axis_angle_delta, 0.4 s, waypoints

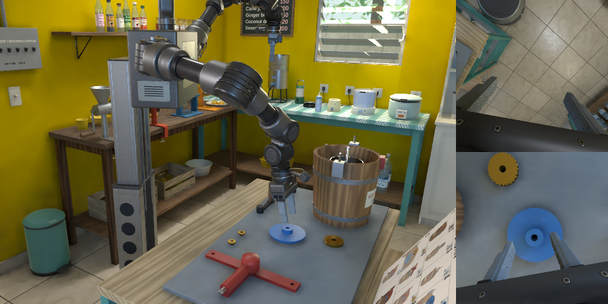R 532 -353 86, 20 -8 -98, -39 -92 0, 58. L 449 473 526, 0 0 -100, 0 100 0, 110. Base. Camera 466 -1469 640, -11 95 -30, 99 12 1

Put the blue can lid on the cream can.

right position: -0.2 -0.1 -4.6; rotation: 0.24 0.56 -0.79 0.6
left position: 0.0 0.1 0.0
base: 0.0 0.0 0.0
